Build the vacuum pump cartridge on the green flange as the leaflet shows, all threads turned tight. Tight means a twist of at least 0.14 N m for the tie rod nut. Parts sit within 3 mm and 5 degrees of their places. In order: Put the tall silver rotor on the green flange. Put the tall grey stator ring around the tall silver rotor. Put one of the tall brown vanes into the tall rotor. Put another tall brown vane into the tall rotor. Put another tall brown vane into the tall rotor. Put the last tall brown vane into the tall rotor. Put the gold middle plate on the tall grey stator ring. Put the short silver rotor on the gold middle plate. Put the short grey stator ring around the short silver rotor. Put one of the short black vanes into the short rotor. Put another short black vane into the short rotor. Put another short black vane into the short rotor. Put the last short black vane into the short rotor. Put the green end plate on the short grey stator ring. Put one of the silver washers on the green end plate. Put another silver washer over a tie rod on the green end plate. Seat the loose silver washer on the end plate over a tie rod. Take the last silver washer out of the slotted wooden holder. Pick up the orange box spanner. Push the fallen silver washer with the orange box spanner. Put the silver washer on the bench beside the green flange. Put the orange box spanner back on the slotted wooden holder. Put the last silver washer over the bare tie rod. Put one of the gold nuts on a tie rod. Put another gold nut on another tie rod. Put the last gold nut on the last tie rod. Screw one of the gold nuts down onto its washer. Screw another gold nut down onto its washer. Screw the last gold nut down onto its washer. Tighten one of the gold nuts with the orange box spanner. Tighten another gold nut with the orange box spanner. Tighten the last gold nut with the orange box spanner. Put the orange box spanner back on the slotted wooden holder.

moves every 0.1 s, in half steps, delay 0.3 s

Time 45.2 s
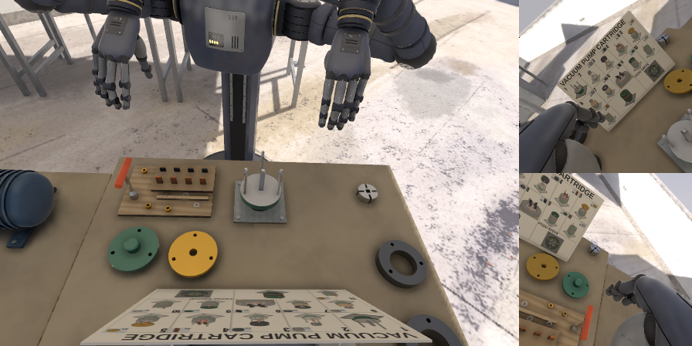C549 R443587384500600500482500402096t515488623i521606624m504606625r487607622l472604602e375561438 L542582372500600500519500598096t515512623i521394624m504394625r487393622l472396602e606577429

hold
R500494500 L500494500
R500480500e500482500 L500480500e500482500
R500466500e500466500 L500466500e500466500
R499462503e498460501 L499464503e501460502
R499472503e498470501 L499472503e501470502
Le501484502
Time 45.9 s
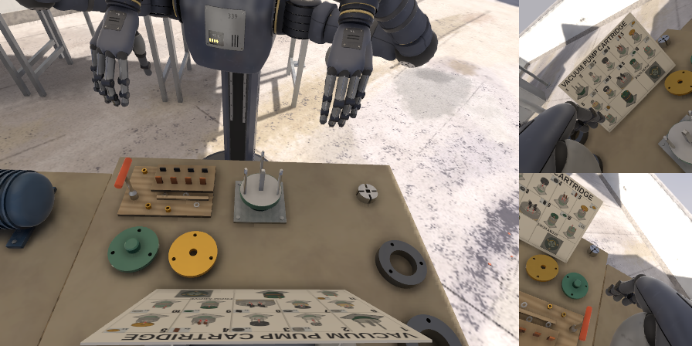C549 R443583384500600500482500402096t515488623i521606624m504606625r487607622l472604602e376557438 L542578371500600500519500598096t515512623i521394624m504394625r487393622l472396602e606573428

hold
hold
hold
hold
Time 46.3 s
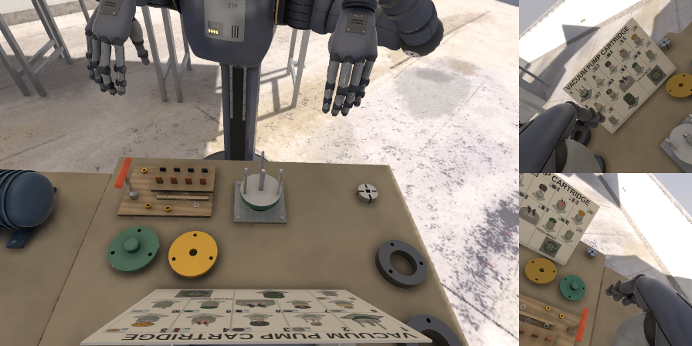C549 R443579384500600500482500402096t515488623i521606624m504606625r487607622l472604602e375553438 L542575372500600500519500598096t515512623i521394624m504394625r487393622l472396602e606569429

hold
R500498500 L500498500 B500500505
B500500515
B500500526
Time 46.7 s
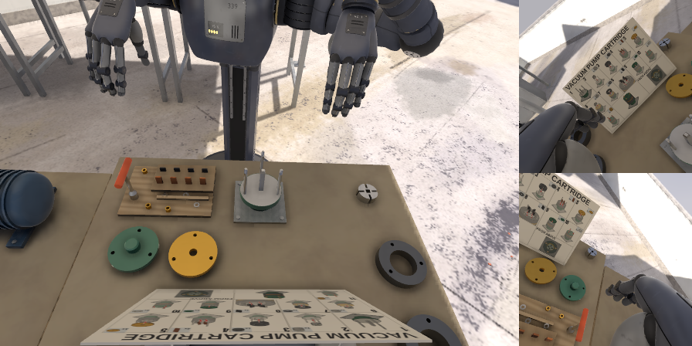C549 R443579384500600500482500402096t515488623i521606624m504606625r487607622l472604602e375553438 L542575372500600500518500598096t515512623i521394624m504394625r487393622l472396602e606569429

B500500536
R506500501 L504500502 B500500545
L504500502 B500500553
B500500560
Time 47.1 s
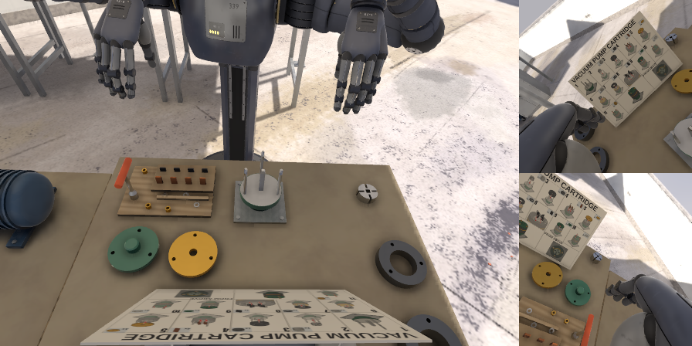C549 R451579381500600500489500401096t515488623i521606624m504606625r487607622l472604602e380553431 L551574376500600500512500599096t515512623i521394624m504394625r487393622l472396602e611569437

B500500567
L501500502 B500500572
R503498501 B500500575
B500500577
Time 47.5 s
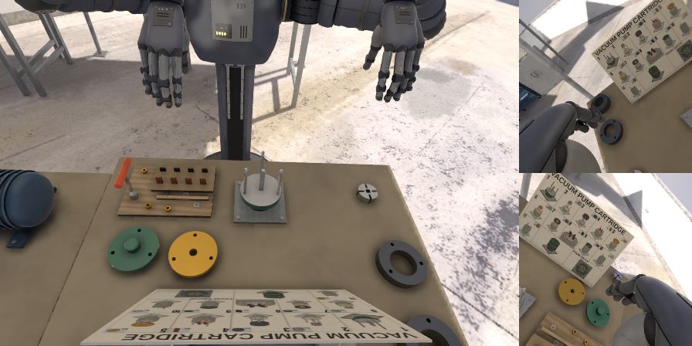C549 R475579377500600500507500400096t515488623i521606624m504606625r487607622l472604602e396553412 L573574389500600500493500600096t515512623i521394624m504394625r487393622l472396602e621569461

B500500579
B500500578
B500500576
B500500573
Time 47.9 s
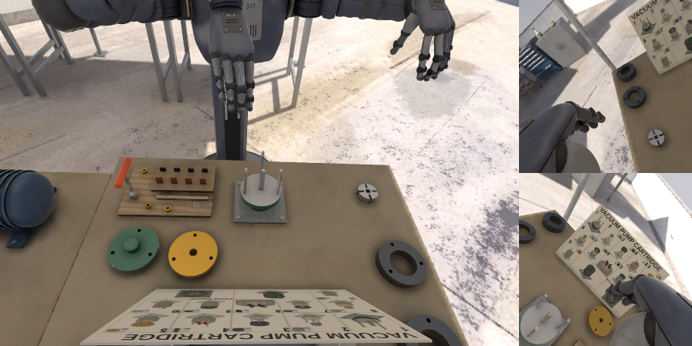C549 R510579378500600500533500406096t515488623i521606624m504606625r487607622l472604602e420553394 L601575416500600500467500595096t515512623i521394624m504394625r487393622l472396602e628569494

B500500569
B500500563
R497500499 B500500555
B500500547
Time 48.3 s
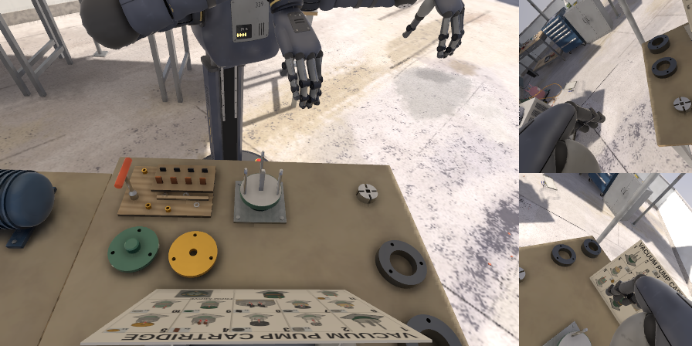C549 R537579386500600500553500415096t515488623i521606624m504606625r487607622l472604602e447553381 L618575443500600500447500585096t515512623i521394624m504394625r487393622l472396602e627569526

B500500538
B500500529
L498500497 B500500519
R496500498 B500500508
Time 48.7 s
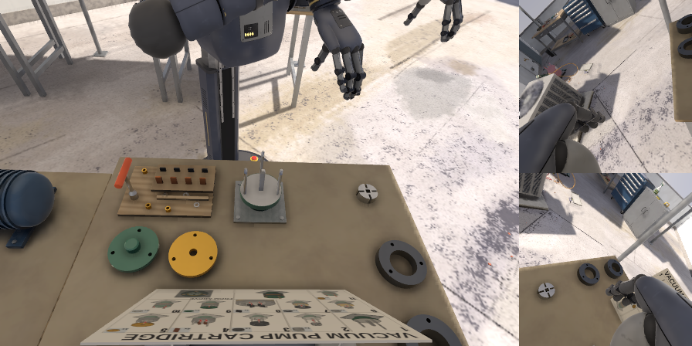C549 R551579393500600500563500422096t515488623i521606624m504606625r487607622l472604602e466553377 L624575460500600500437500578096t515512623i521394624m504394625r487393622l472396602e622569546

L498498497 B506500501
L498498497 B518500499
B533500499
B545500499
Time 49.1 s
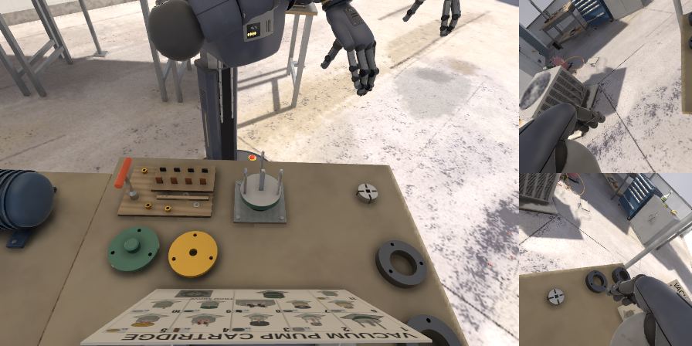C549 R555579395500600500566500425096t515488623i521606624m504606625r487607622l472604602e471553375 L626574465500600500435500576096t515512623i521394624m504394625r487393622l472396602e621569550

B553500499
B558500500
B558500500
B553500499
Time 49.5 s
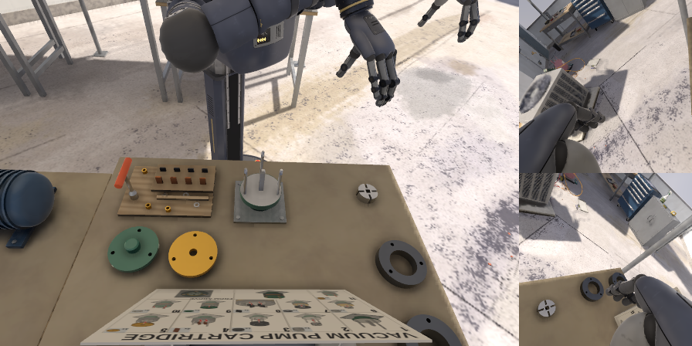C549 R567579381500600500565500424096t515488623i521606624m504606625r487607622l472604602e482553362 L638575450500600500435500576096t515512623i521394624m504394625r487393622l472396602e633569536

B544500499
B532500500
B518500500
B506500499
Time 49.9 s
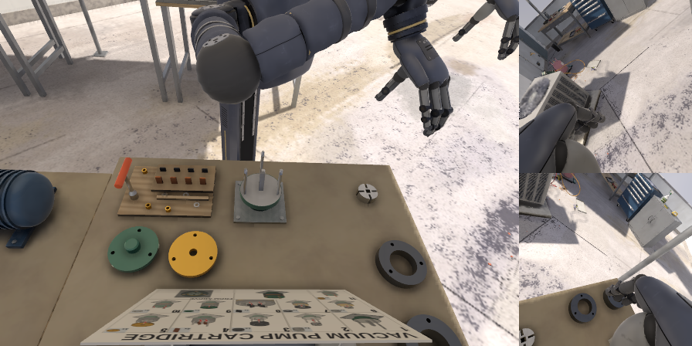C549 R583579362500600500565500424096t515488623i521606624m504606625r487607622l472604602e497553344 L654575431499600500435499576096t515512623i521394624m504394625r487393622l472396602e649569518

B500500495
B499500489
B499500482
B500500475
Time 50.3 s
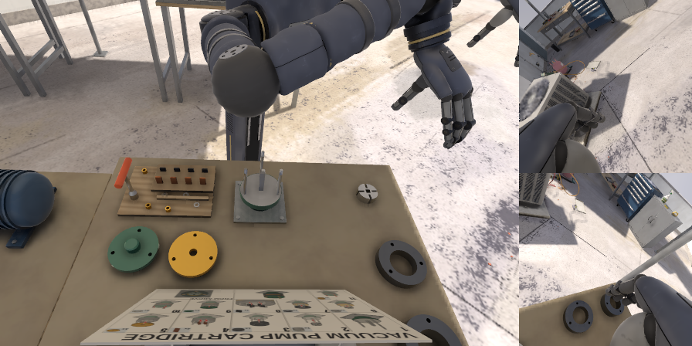C549 R585579359500600500565500424096t515488623i521606624m504606625r487607622l472604602e500553341 L656574428500600500435500576096t515512623i521394624m504394625r487393622l472396602e652569514

R499502496 B500500469
B500500464
R496498501 L496498501 B500500459
B500500453
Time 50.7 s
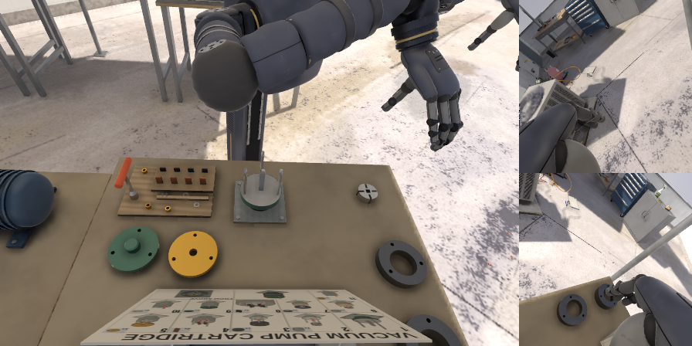C549 R577579354500600500559500419096t515488623i521606624m504606625r487607622l472604602e490553342 L653575418500600500441500581096t515512623i521394624m504394625r487393622l472396602e655569504

B500500448
B500500443
L499500498 B500500438
B500500434
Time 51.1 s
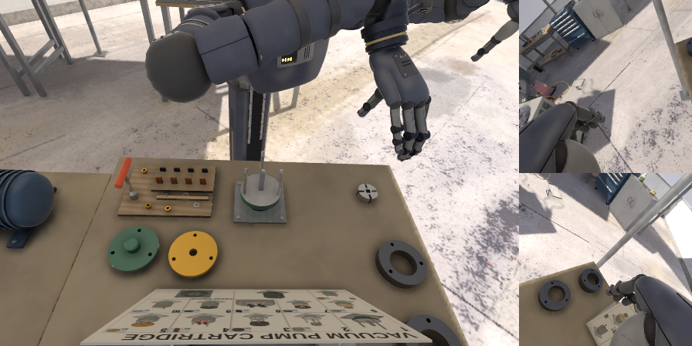C549 R559579347500600500547500412096t515488623i521606624m504606625r487607622l472604602e473553347 L644574400500600500453500588096t515512623i521394624m504394625r487393622l472396602e658569484

B500500431
R497500499 B500500428
B500500424
R498500501 L497498499 B500500422
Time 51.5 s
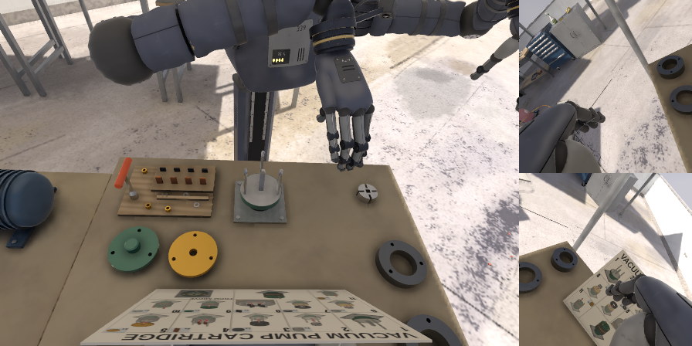C549 R534579342500600500529500404096t515488623i521606624m504606625r487607622l472604602e449553359 L627575376500600500471500596096t515512623i521394624m504394625r487393622l472396602e658569456

L497498499 B500500420
B500500418
B500500416
B500500416
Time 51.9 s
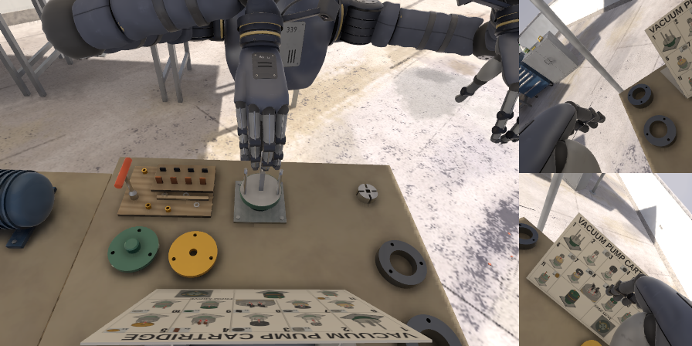C549 R503579341500600500505500400096t515488623i521606624m504606625r487607622l472604602e425554378 L602574352500600500495500600096t515512623i521394624m504394625r487393622l472396602e651569423

B500500416
B500500416
B500500416
B500500418
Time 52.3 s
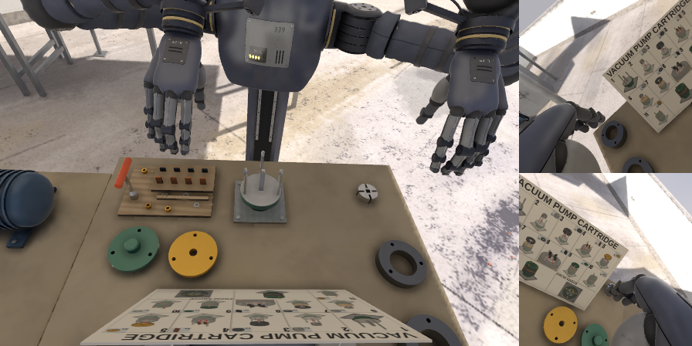C549 R471579349500600500480500402096t515488623i521606624m504606625r487607622l472604602e404554405 L569574335500600500520500598096t515512623i521394624m504394625r487393622l472396602e635569390

B500500420
B500500422
B500500424
B500500427
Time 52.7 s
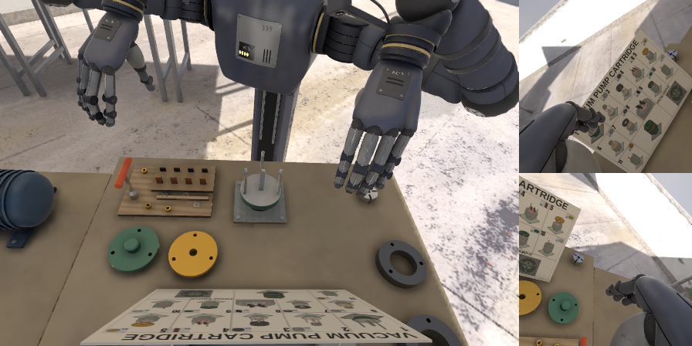C549 R442579365500600500456500410096t515488623i521606624m504606625r487607622l472604602e392554436 L534574326500600500544500590096t515512623i521394624m504394625r487393622l472396602e611569364

B500500431
B500500435
L503500501 B500500440
B500500444
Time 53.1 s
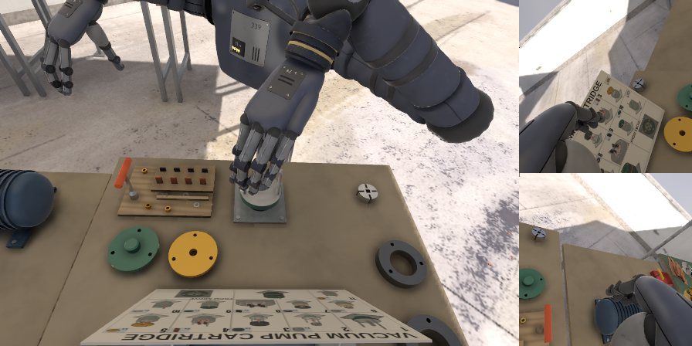C549 R418579387500600500435500424096t515488623i521606624m504606625r487607622l472604602e387554465 L497574327500600500565500576096t515512623i521394624m504394625r487393622l472396602e585569346

B500500449
R502500499 B500500454
B500500460
B500500465
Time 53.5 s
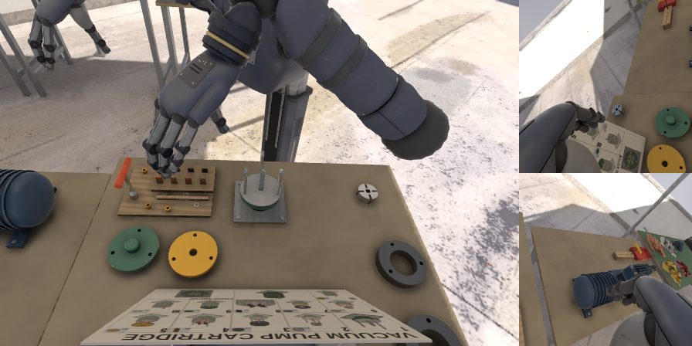C549 R407579403500600500424500435096t515488623i521606624m504606625r487607622l472604602e389554488 L476574332500600500576500565096t515512623i521394624m504394625r487393622l472396602e562569336

B500500471
R502498499 L502500499 B500500477
B500500483
R502500499 L504500499 B500500489
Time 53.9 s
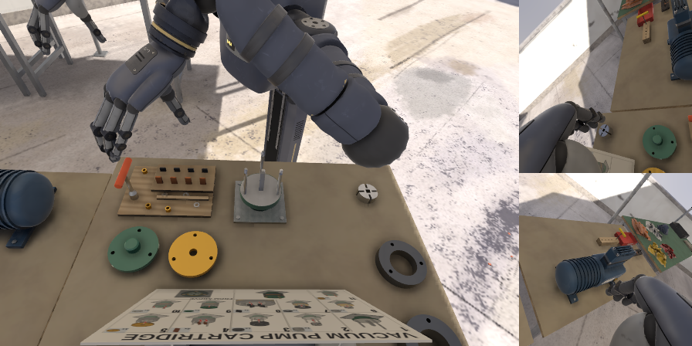C549 R400579417500600500417500444096t515488623i521606624m504606625r487607622l472604602e391554502 L460574337500600500583500556096t515512623i521394624m504394625r487393622l472396602e547569332

R502500499
hold
hold
hold
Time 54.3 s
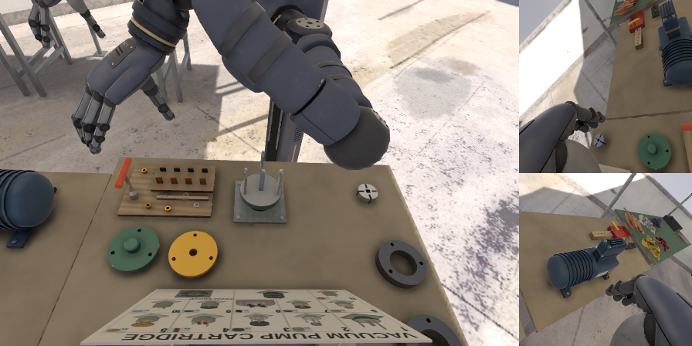C549 R399579420500600500416500446096t515488623i521606624m504606625r487607622l472604602e393553506 L457574339500600500585500553096t515512623i521394624m504394625r487393622l472396602e543569331

hold
hold
Lt500503499i500496498m500499499
Lt499510495i500489494m500492496r500496498l500498499
Lt499517490i500483489m500488492r500492495l499493495
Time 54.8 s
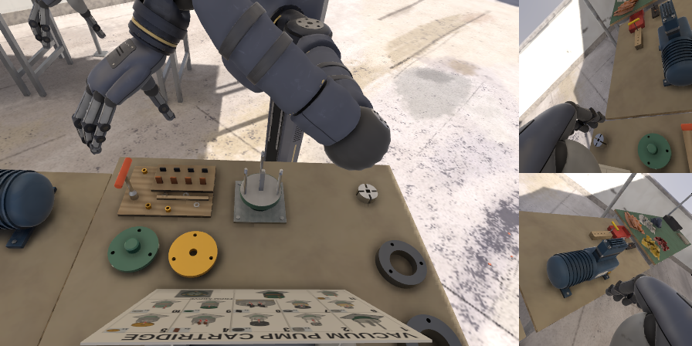C549 R399579419500600500416500446096t515488623i521606624m504606625r487607622l472604602e393553506 L457574339500600500584500553096t515512623i521394624m504394625r487393622l472396602e543569331

Lt502519487i500479485m500481487r500483489l499487490
Lt500514489m500487490r500481486l499486488
Lt502508493i500491492m500490493r500487490l498486486
Lt499503496m500494495r500493494
Lt498501498r500497497
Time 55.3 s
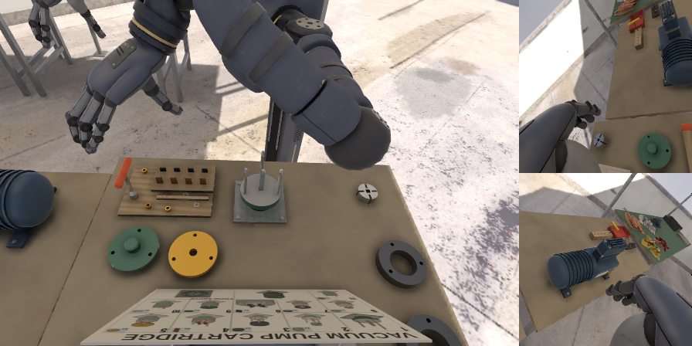C549 R399579419500600500416500446096t515488623i521606624m504606625r487607622l472604602e393553506 L457574339500600500584500554096t516533610i521374611m504375613r487377611l471384593e543569331

L500500500t499497502i500505504m500504503r500504503l502504504
L496506491500496500500t500490509i500514511m500512510r500512510l502511511
L493512478500492500500t501488509m500512509l501512511
L489516469501490502500t501490507i500514509m500512508r500512509l500512509
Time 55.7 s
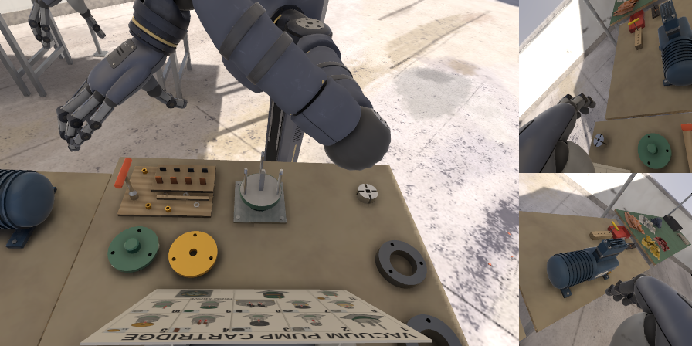C549 R399579419500600500416500446096t515488623i521606624m504606625r487607622l472604602e393553506 L457574339500600500584500554096t514536607i521370607m504370608r487370605l470377586e543569331

L488518465501488502500t500493504i500514508m500512508r500513508l500510507
L486522459500486500500i500512507m500511507r500513506l501510506
L482524456501484502500t500496502i500512504m500512504r500513503l501508505
L480528449501482502500t500495503i500512502m500513501r500512501l500506503
